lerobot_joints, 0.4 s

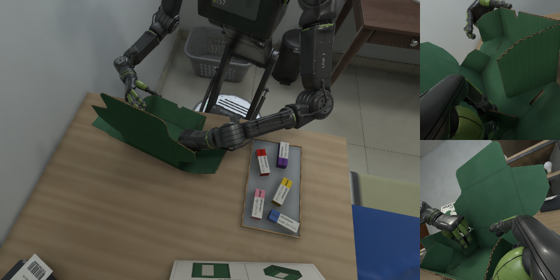R joints -6 22 5 90 116 -61 -41, 406 -169 75, 4 95 -32, 87 13 47, 96, tips 15 -13 123, 24 105 124, 6 106 125, -10 40 66, -21 39 60. L joints 39 29 -49 88 77 -52 -67, 512 47 48, 36 -17 -92, 4 98 -17, 0, tips 13 -37 123, 24 -48 125, 6 -49 124, -10 -43 56, -22 -41 51. Torso joints 434. Base. Camera 778 271 798, -41 -20 -89, -48 88 2
{"right_j1.pos": -6.3, "right_j2.pos": 21.9, "right_j3.pos": 5.0, "right_j4.pos": 89.9, "right_j5.pos": 116.4, "right_j6.pos": -61.4, "right_j7.pos": -40.8, "right_grip.pos": 100, "right_thumb_x.pos": 15.3, "right_thumb_y.pos": -12.7, "right_thumb_z.pos": 122.8, "right_index_x.pos": 23.7, "right_index_y.pos": 105.2, "right_index_z.pos": 124.5, "right_middle_x.pos": 6.4, "right_middle_y.pos": 106.3, "right_middle_z.pos": 125.4, "right_ring_x.pos": -9.9, "right_ring_y.pos": 40.1, "right_ring_z.pos": 66.1, "right_little_x.pos": -21.3, "right_little_y.pos": 39.2, "right_little_z.pos": 59.8, "left_j1.pos": 39.0, "left_j2.pos": 29.5, "left_j3.pos": -49.4, "left_j4.pos": 87.8, "left_j5.pos": 76.5, "left_j6.pos": -52.5, "left_j7.pos": -66.6, "left_grip.pos": 0, "left_thumb_x.pos": 13.1, "left_thumb_y.pos": -37.4, "left_thumb_z.pos": 122.9, "left_index_x.pos": 24.0, "left_index_y.pos": -48.3, "left_index_z.pos": 125.1, "left_middle_x.pos": 5.8, "left_middle_y.pos": -49.0, "left_middle_z.pos": 123.7, "left_ring_x.pos": -10.2, "left_ring_y.pos": -42.7, "left_ring_z.pos": 56.1, "left_little_x.pos": -21.8, "left_little_y.pos": -41.4, "left_little_z.pos": 51.0, "t1.pos": 433.8, "forward.pos": 0.0, "left.pos": 0.0, "turn_left.pos": 0.0}

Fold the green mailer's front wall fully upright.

{"right_j1.pos": 1.3, "right_j2.pos": 21.2, "right_j3.pos": 2.2, "right_j4.pos": 81.7, "right_j5.pos": 117.9, "right_j6.pos": -64.2, "right_j7.pos": -37.8, "right_grip.pos": 100, "right_thumb_x.pos": 15.3, "right_thumb_y.pos": -11.5, "right_thumb_z.pos": 123.5, "right_index_x.pos": 23.8, "right_index_y.pos": 105.4, "right_index_z.pos": 124.3, "right_middle_x.pos": 5.9, "right_middle_y.pos": 106.1, "right_middle_z.pos": 125.3, "right_ring_x.pos": -10.0, "right_ring_y.pos": 40.1, "right_ring_z.pos": 65.4, "right_little_x.pos": -20.6, "right_little_y.pos": 39.2, "right_little_z.pos": 59.9, "left_j1.pos": 38.7, "left_j2.pos": 28.9, "left_j3.pos": -49.7, "left_j4.pos": 86.0, "left_j5.pos": 77.0, "left_j6.pos": -52.4, "left_j7.pos": -68.0, "left_grip.pos": 0, "left_thumb_x.pos": 20.1, "left_thumb_y.pos": -74.2, "left_thumb_z.pos": 102.9, "left_index_x.pos": 17.0, "left_index_y.pos": -28.8, "left_index_z.pos": 114.8, "left_middle_x.pos": 4.3, "left_middle_y.pos": -32.3, "left_middle_z.pos": 112.9, "left_ring_x.pos": -10.3, "left_ring_y.pos": -43.0, "left_ring_z.pos": 56.0, "left_little_x.pos": -21.4, "left_little_y.pos": -41.4, "left_little_z.pos": 50.9, "t1.pos": 433.5, "forward.pos": 0.0, "left.pos": 0.0, "turn_left.pos": 0.0}
